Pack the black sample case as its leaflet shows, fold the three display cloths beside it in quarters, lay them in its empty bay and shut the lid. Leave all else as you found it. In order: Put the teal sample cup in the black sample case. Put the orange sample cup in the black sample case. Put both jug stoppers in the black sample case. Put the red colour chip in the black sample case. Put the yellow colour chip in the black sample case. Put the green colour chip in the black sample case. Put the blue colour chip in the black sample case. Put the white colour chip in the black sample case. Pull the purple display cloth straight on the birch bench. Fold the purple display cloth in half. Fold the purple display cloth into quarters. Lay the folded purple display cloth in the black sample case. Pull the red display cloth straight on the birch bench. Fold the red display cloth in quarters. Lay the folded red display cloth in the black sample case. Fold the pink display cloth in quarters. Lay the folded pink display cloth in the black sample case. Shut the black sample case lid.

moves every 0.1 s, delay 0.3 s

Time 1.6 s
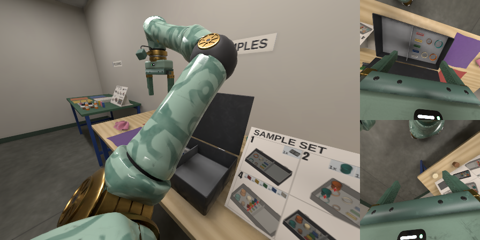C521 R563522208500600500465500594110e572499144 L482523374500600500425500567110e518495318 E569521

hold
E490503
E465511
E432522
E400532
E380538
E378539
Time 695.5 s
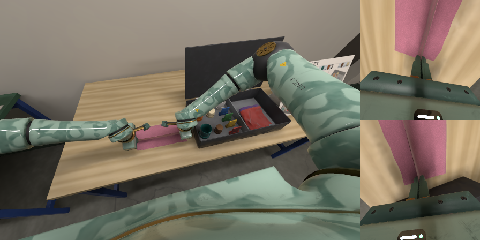C555 R504645329495596526480473594002e559544324 L445645316494596526521527406002e391556274 E486555

L500501498
hold
hold
hold
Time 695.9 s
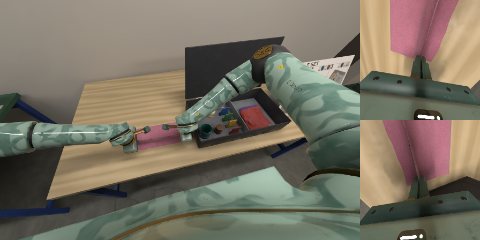C555 R504647327495596527480472594002e559545324 L445647315494596527521527406002e391558274 E486555

R500500498 L500500499
R501500497 L500500498501500500500
R501500496501500501500 L501500496
R501499496 L501500495501500501500
R501499496 L501500495
R501500496501500500500 L501500495501500500500
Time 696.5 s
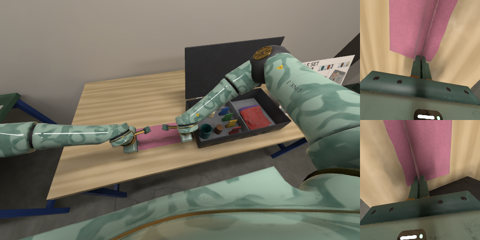C555 R505647327494596527480472594002e559545324 L445647315494596527521528406002e391558273 E486555

R501500496 L501500496
L501500497501501500500
R501499498
hold
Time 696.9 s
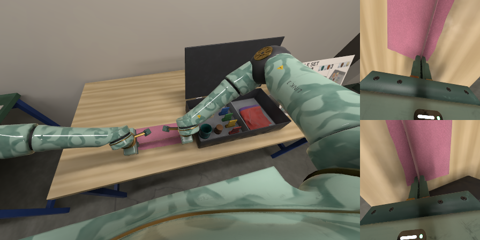C555 R505647325494596528480471594002e559546324 L446647312494596528520529407002e391558273 E486555

R500500500
hold
hold
R500499499500500500524 L500499500500500500524
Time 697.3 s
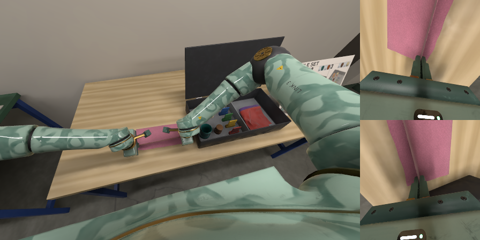C555 R505647324494596529480471594002e559546324 L446647312494596529520530407002e391558273 E486555

hold
L500499499
hold
hold
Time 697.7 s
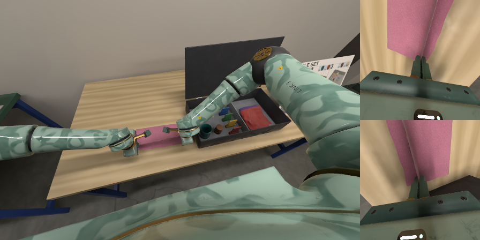C555 R505647324494596528480471594024e559546324 L446647312494596529520529406019e391558273 E486555

L500499499
R501498499 L500498498500499501500
R501498498 L500497498
R501497498 L500497497
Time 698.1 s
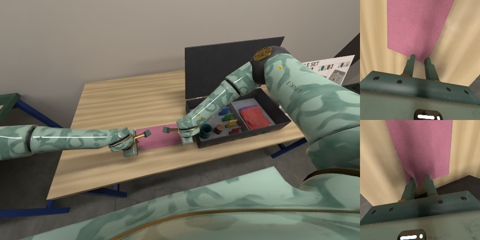C555 R505647324494596528480471594026e559546324 L446647312494596529520530407026e391558273 E486555

R502496497 L499496496499500499500
R503494496499499499500 L499495495
R503493495498499499500 L499492494498500500500
R503490494497500500500 L498490493497500500500
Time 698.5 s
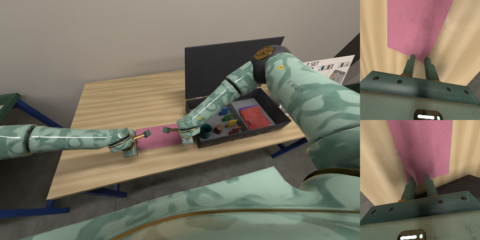C555 R505646324494596529480471594026e560545324 L446646311494596528520529407026e390557273 E486555

R503486494497501499500 L499487493496500499500
R503483496496500499500 L499484494496500499500
R502479496494500499500 L500481495495500499500
R502475496494500499500 L501478497494500499500
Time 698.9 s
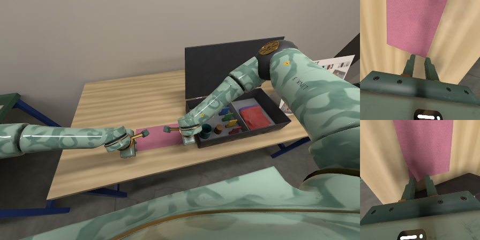C555 R507641321495597525480474594026e562541324 L445642308494597525521525405026e388554272 E486555

R501473497494500499500 L501477497493500499500
R501473497493500500500e508478498 L501478497493501499500e499482502
R501474498493500503500 L502481498494504499500e499483502
R502476498493499506500 L503484499495507499500
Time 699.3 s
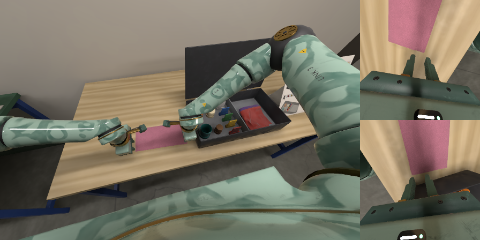C555 R507631320496598517479483596026e565533324 L445633306496599516521517404026e387548272 E486555

R503479499492499510500 L503488500495510500500
R503480499492499514500 L504491501496513500500
R503480500493499516500 L504493502497515500500
R503480500493499517500 L504493501497515500500
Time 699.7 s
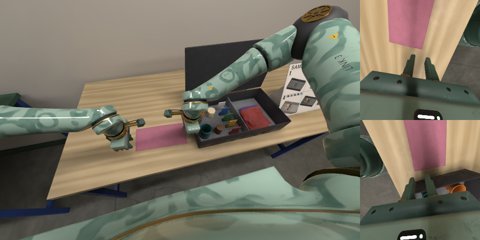C555 R508621319487599506479491597026e576527322 L446626306498600509511509401026e387542273 E486555

R503480500493499517500 L504493501497515500500
R503480499493500517500 L504494502497515500500
R503481499494500515500 L504494502497514500500
R503484500495499513500 L503495501497511500500
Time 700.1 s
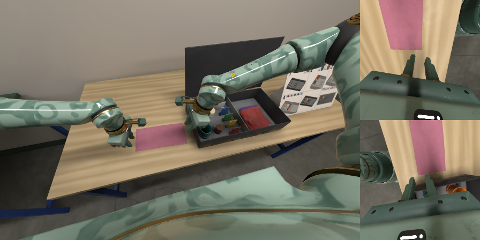C555 R509612319463593496479496598026e594529316 L448623307500600504489504401026e388539275 E486555

R501488500496499509500 L502496500498508500500
R501493500497500506500 L501498500499505500500
hold
L500499500
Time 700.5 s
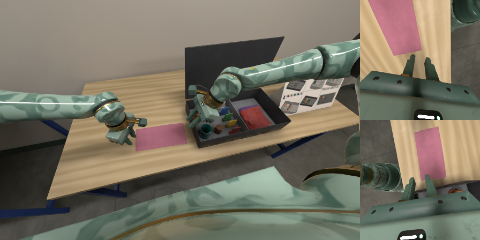C555 R510605319446583489479499598026e605533309 L449621307500600500472500404026e390537276 E486555

hold
hold
R500498499500500501536 L501500500500502500519
R499497499500500503500 L503501501500503500500
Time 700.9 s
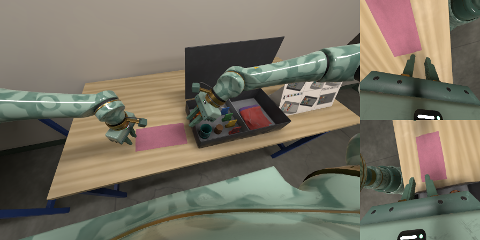C555 R511605319444582488479500598026e606534308 L449621307500600500470500405026e390536276 E486555

R499496500499500505500 L505503502500505501500
R500495500498500506500 L506504504500508500500
R500493500498500509500 L509505505500511500500
R499491500498500511500 L511506506500513500500
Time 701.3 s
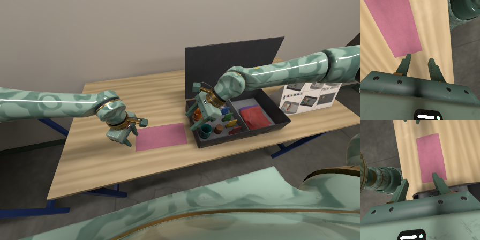C555 R510604320441580488479500598062e608535307 L451621308499600500466500406045e392537278 E486555

R500490500497500513500 L513507507500515500500
R500489500496500514500 L514508507500516500500
R499489500496500515500 L514508508501517500500
R499488500497500515500 L514508509501517500500
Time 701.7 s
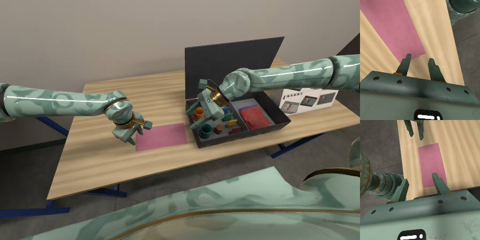C555 R510600320429569485479500598062e613539303 L455624311500600500448499414045e397538281 E486555

R500488501497500515500 L514508508500517500500
R500488500497500515500 L514508508500517500500
R499489500497500514500 L514508508500517500500
R497489500497500514500 L514509508500517500500
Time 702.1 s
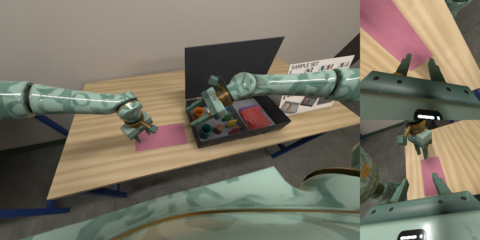C555 R510595320416551482479500598062e617545298 L461628314499600500428499430045e404539286 E486555

R497489500497500514500 L514509508500517500500
R496489501497500513500 L514510509501517499500
R495489500497500513500 L513510509501516499500
R494490500497500512500 L512511508500516500500
